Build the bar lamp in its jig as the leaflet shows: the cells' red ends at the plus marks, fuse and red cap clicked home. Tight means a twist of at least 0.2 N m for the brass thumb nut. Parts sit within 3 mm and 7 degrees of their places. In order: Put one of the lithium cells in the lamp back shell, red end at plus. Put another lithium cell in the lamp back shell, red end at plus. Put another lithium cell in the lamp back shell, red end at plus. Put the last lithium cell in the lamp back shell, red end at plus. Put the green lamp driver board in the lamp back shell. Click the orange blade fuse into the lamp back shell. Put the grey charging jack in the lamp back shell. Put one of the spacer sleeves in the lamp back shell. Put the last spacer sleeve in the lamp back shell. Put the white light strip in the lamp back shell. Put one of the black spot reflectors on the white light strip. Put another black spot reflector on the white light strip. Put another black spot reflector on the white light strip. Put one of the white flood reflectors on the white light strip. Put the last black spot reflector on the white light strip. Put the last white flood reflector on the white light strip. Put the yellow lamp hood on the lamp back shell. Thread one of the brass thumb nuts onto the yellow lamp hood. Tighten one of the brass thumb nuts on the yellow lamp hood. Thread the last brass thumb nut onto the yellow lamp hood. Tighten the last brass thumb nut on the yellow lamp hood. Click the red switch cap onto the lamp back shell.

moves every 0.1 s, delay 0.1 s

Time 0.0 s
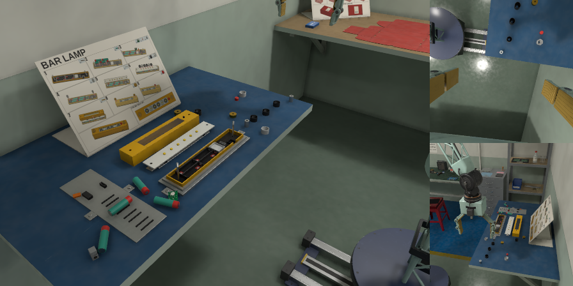C534 R579581556500600500420500560176e625400504

hold
B500496500
B500486500
B500472500
B500459500
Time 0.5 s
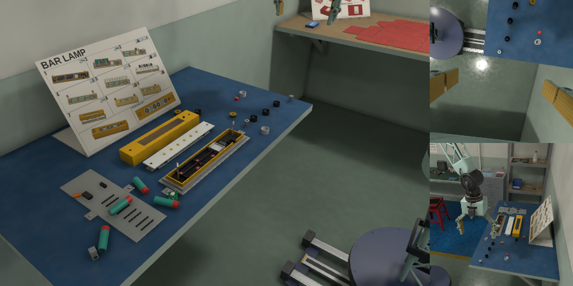C534 R576580558499600500420499560176e624400505

B499450500
B499445500
B500445500
B500449500
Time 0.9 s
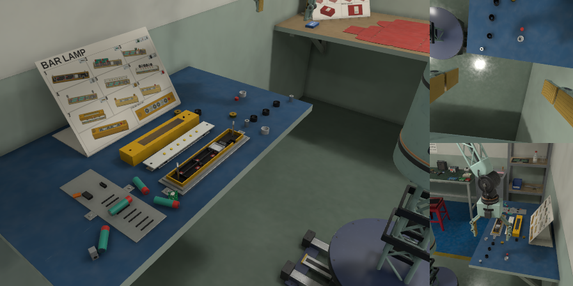C534 R561581570500600500420500560176e607400518

B499456499
B499466499
B500479500
B500492500
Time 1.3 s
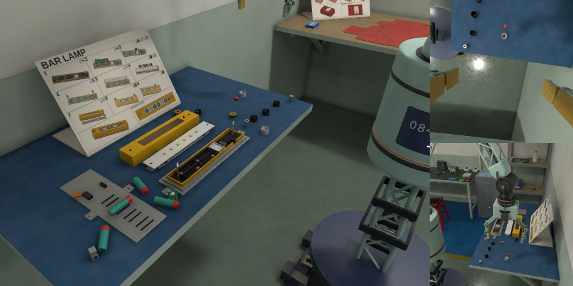C534 R544581583500600500420501560176e591401530

hold
hold
hold
hold
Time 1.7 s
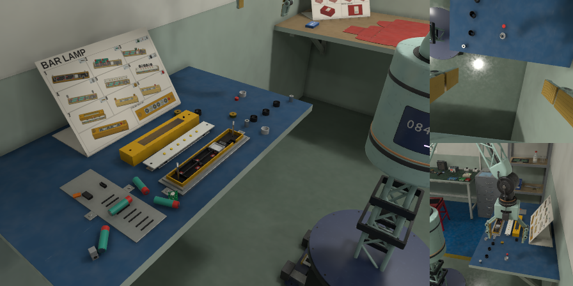C534 R544581583500600500420500560176e590401532

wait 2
R500504500e500503500
R500509500e500509500
R500514500e500515500
R500519500e500519500
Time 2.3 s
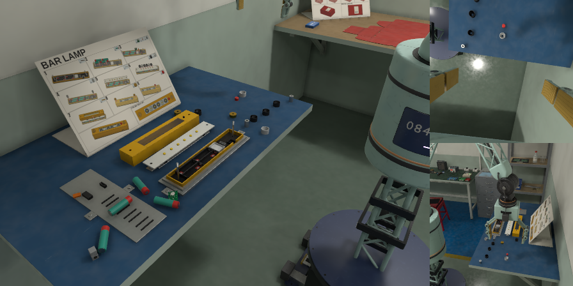C534 R544583583500600500420500560176e590402532

R500524500e499522501
R500527500e498524502
R500524500e499523501
R500521500e500521500
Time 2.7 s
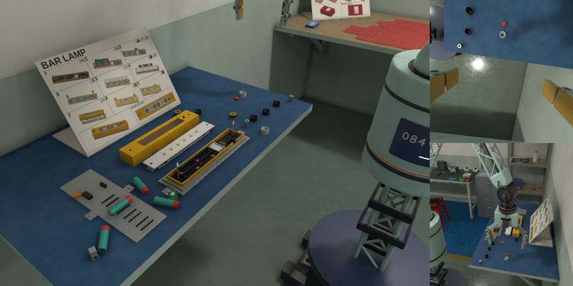C534 R544591583500600500420500560176e589412532

R500520500e500520500
R500520500e500520500
R500519500e501520499
R500519500e501520499
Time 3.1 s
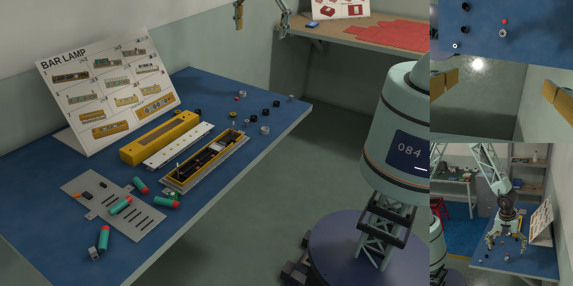C534 R544602583500600500420500560176e589421533

R500521500e500521500
R500521500e500521500
R500520500e500521500
R500520500e500520500
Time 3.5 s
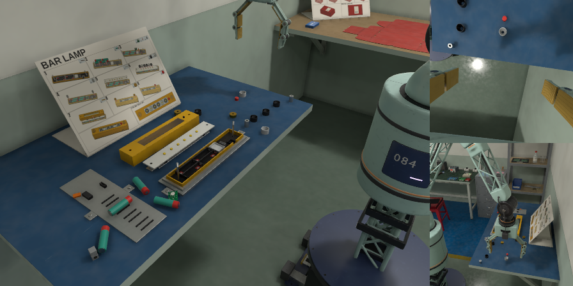C534 R544611583500600500420500560176e589430532

R500520500e500520500
R500521500e500520500
R500520500e500520500
R500520500e500520500
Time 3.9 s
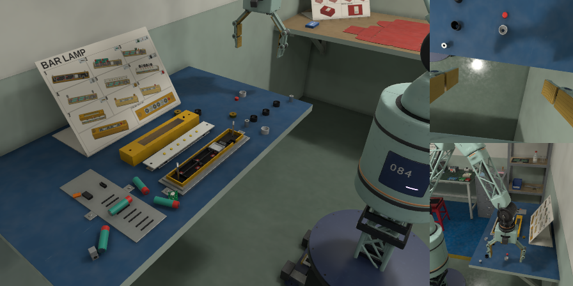C534 R544620583500600500420500560176e589439533

R500517500e501518498
R500512500e503516496
R500506500e503509497
hold
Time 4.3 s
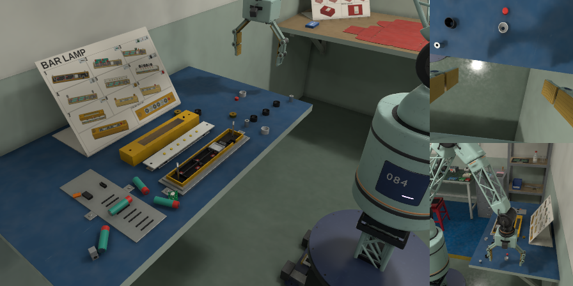C534 R544628583500600500420500560176e590447532

hold
hold
hold
hold
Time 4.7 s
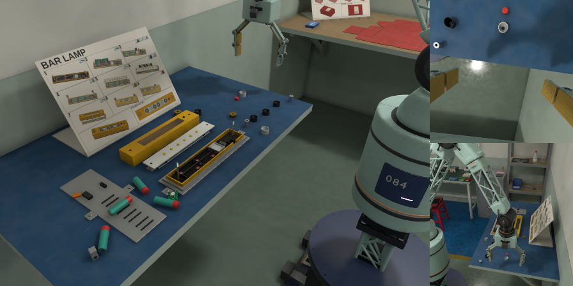C534 R544628583500600500420500560176e590448531

R491497484500501500460
R481494466500502500460
R474492452500502500460
R472492448500502500460
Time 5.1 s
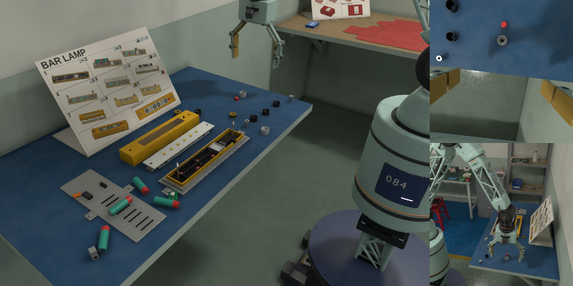C534 R538626574500600500421500562165e588446527

R469490444499503500460
R469490444499503500460
R470491444498502501460
R469491444498502501464
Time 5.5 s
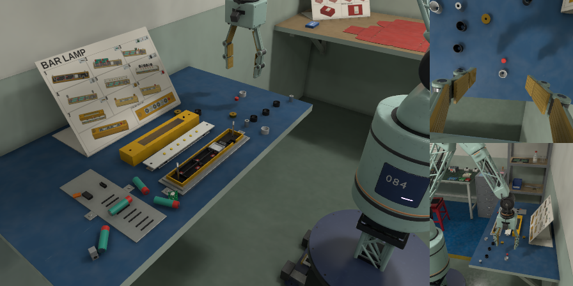C534 R525622550501600502424499565107e582442511

R469490445498503501500
R469490444497503501500
R469490444497502501500
R469491444497502501500
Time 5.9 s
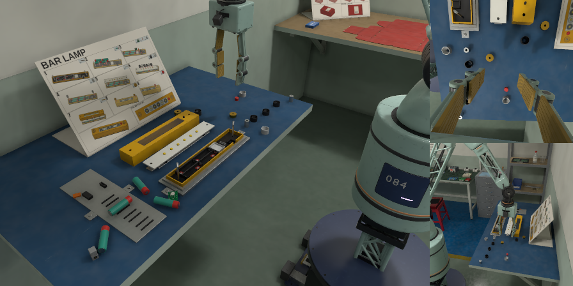C534 R511618525501600502427499568078e578440496

R469491444498503501500
R469491445498503501500
R469491444497503501500
R470491444497502501500
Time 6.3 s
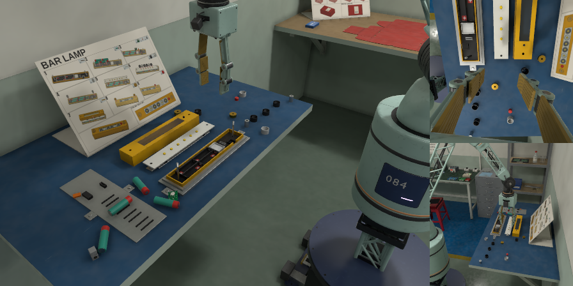C534 R498613501501600503430499572078e573440482

R470491444497502501500
R469491444497503501500
R468491444497503501500
R469490444498503501500
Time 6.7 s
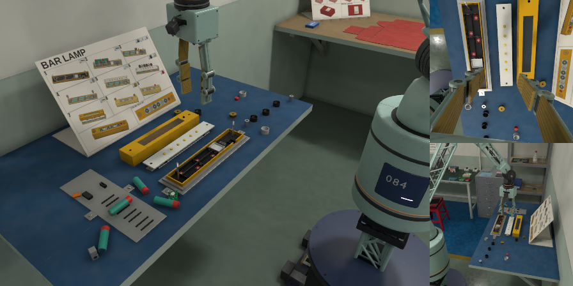C534 R486610479501600502433499574078e568442469

R469491445498503501500
R469491445497502501500
R470492446497502501500
R472492449498503501500
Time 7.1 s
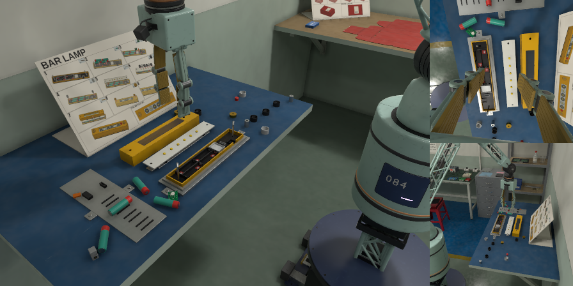C534 R471605452501600502437499577078e562445457

R476493457
R482495468498501501500
R490498483
R496499495
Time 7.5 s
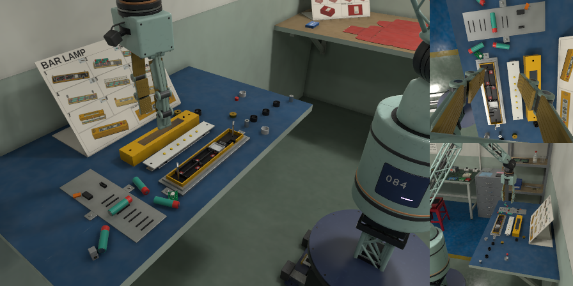C534 R462602435501600502439499579078e557450448

hold
hold
R495513495
R489528490
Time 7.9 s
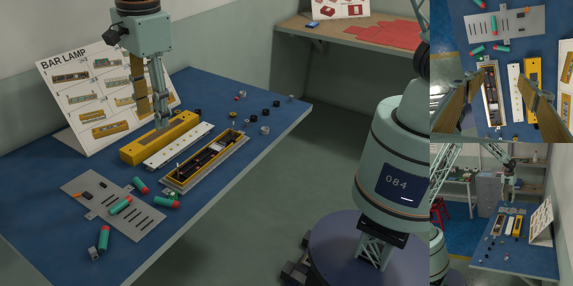C534 R461602435500600500439500579078e557450448

R482544484
R480551481
R479553480
R481548482
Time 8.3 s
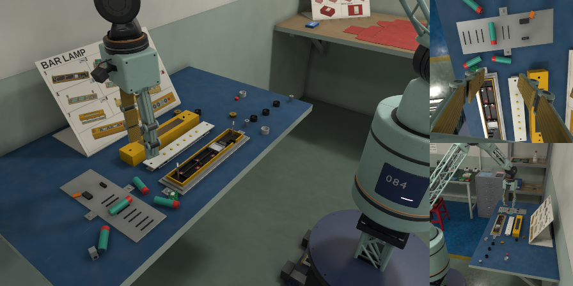C534 R454622428502600500439501579078e544460443

R485537486
R490526490
R495512496
R498504499499501502500
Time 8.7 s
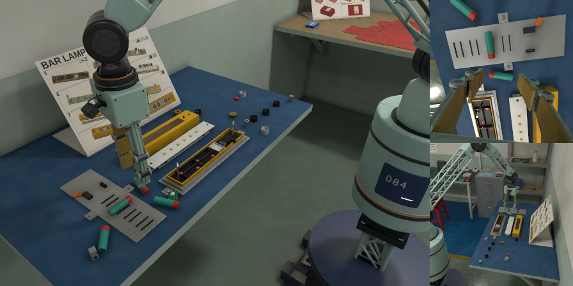C534 R448637422502600501439501579078e533472438

hold
hold
R501508500500500501500
R501517500
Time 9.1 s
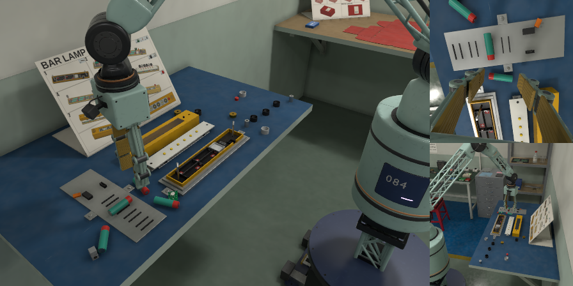C534 R448637422500600500440500580078e533472438

R500520499
R500515500
R500508500
hold
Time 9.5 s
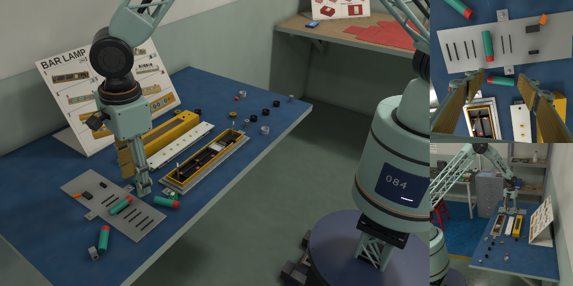C534 R448645422500600500440500580078e530476438

hold
hold
hold
R500500500500500501478
hold
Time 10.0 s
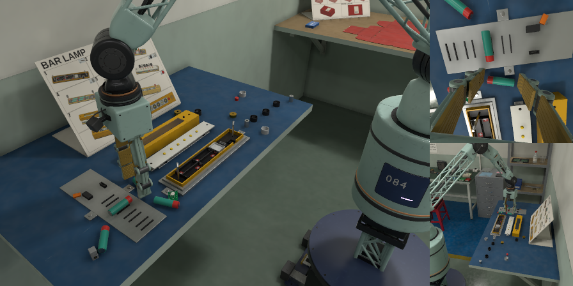C534 R448645422500600500440500580078e530476438

hold
hold
hold
hold
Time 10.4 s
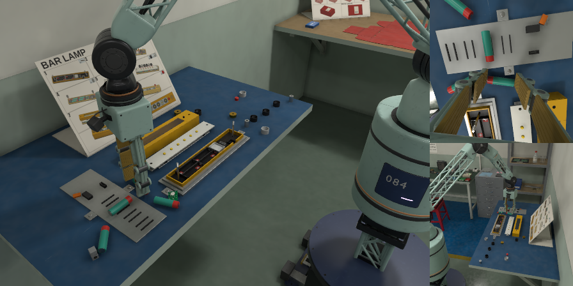C534 R448645422499600500440499580064e530476438

R500497500500503500500
R501491501500510500500
R507483505500521500490
R516476511500531499500
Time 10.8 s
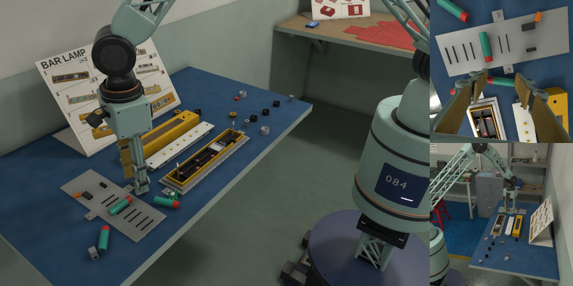C534 R449642422499600500449499586064e531475438

R526469518499536499500
R535464524499536499500
R538466525500536498500
R535474523500537497500
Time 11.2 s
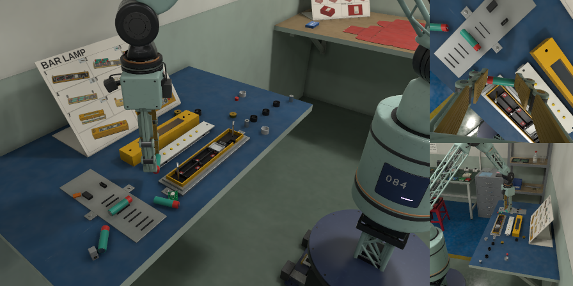C534 R461628431497600499501501600064e543462444

R528485519501538496500
R524494516501538497500
R520509513501529497500
R517525512500513498500
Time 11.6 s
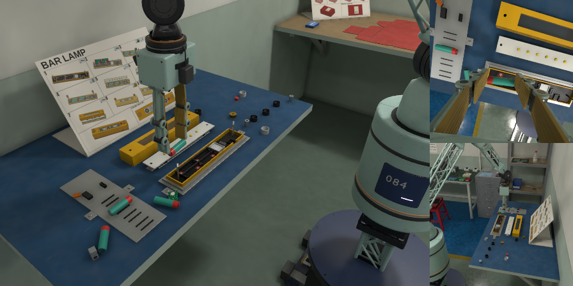C534 R473623439499600500556501583064e554452449

R511532508
R506528504
R502518501
hold
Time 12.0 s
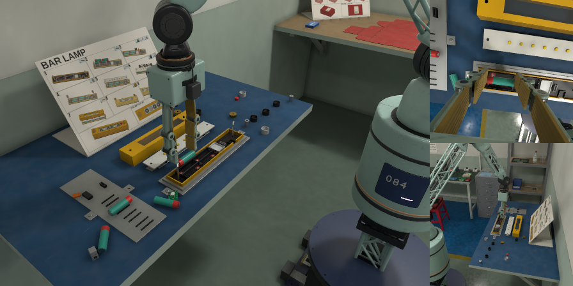C534 R478635442500600499561500580064e549456450

hold
hold
hold
R500506500501500500500
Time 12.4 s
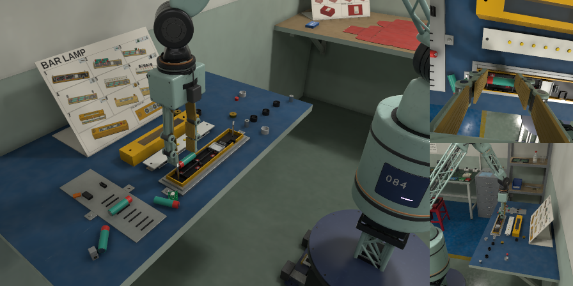C534 R478636442500600499560500580064e548457450

R500512500
R500514500
R501511500
R500506500
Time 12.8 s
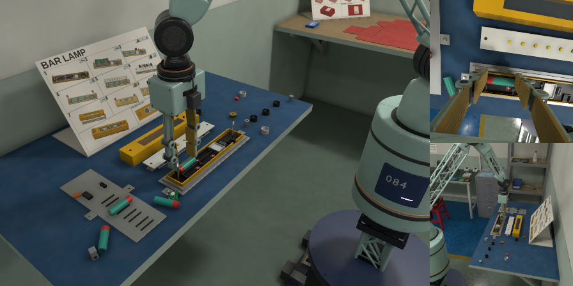C534 R478641442501600500560499580064e545459449

R500502500
hold
hold
R500501500500500500510
R500501500500500500507
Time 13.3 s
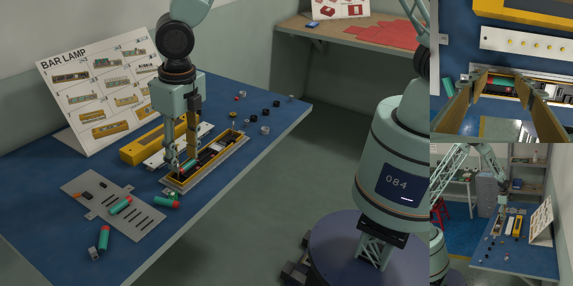C534 R478642442500600500560500580064e544460449

hold
hold
R500497500
R500487500
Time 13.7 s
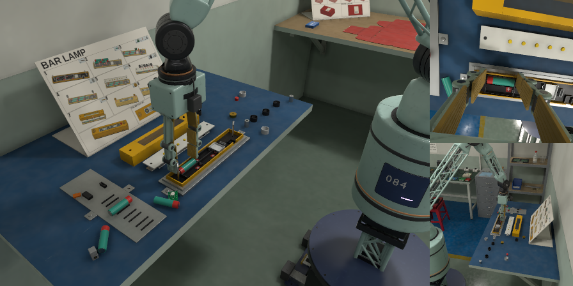C534 R478642442500600501560499580071e544460449

R498475498
R489468488
R479470476
R468483463
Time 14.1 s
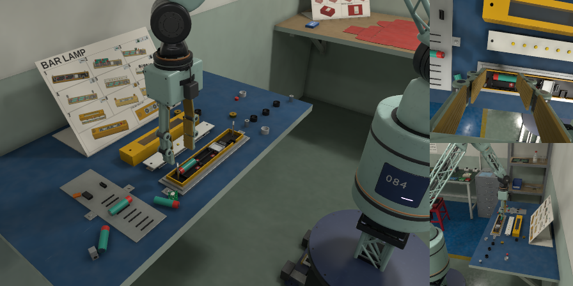C534 R474631438499600500560500580071e549456449

R460498454
R455510449
R457513450499501501500
R461515455
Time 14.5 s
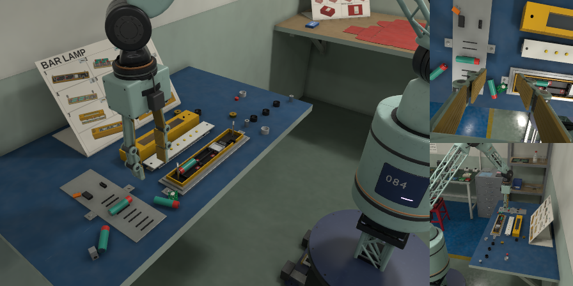C534 R459629421501600501561498580071e542463438

R466515462
R476515473
R486513483
R494508492
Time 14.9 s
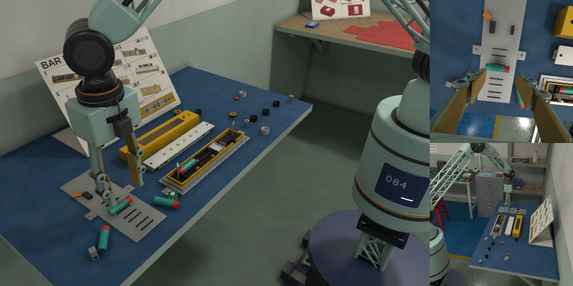C534 R444636404502600502561498579071e532476428

hold
hold
hold
R500508500499499500507
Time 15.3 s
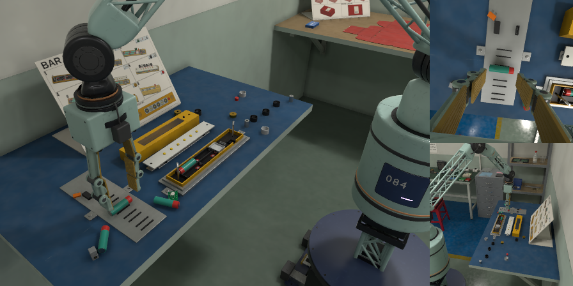C534 R443637403500600500561500579071e531477427

R500515500499499500500
R499517500
R500513500
R500508500
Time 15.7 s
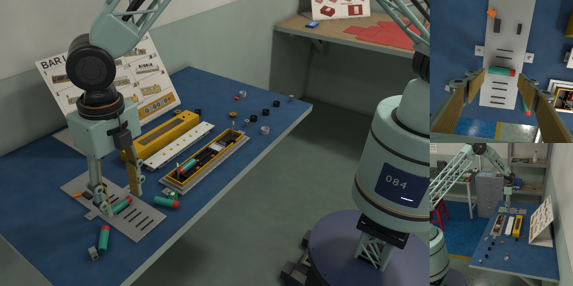C534 R443642403500600500560500580078e529480427

hold
hold
R500500500
hold
hold
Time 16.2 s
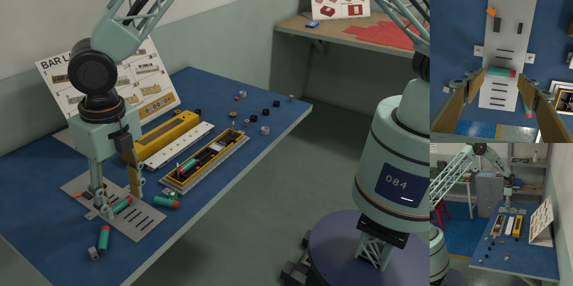C534 R443644403500600499560501580078e529481427

hold
hold
R500500500500500500478
hold
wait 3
